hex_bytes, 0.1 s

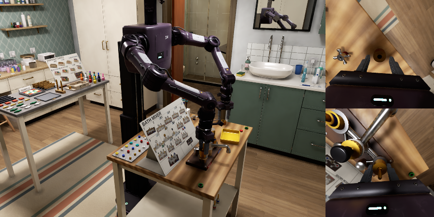R 209 720 1116, 0 100 0, 37 0 -93, 40. L 427 764 1598, -1 100 0, 98 1 22, 56. Base. Camera 814, 0 40 92, 100 1 0

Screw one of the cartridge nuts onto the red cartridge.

7F77FB8017FF800AB2B008008008008008008007DE800800800
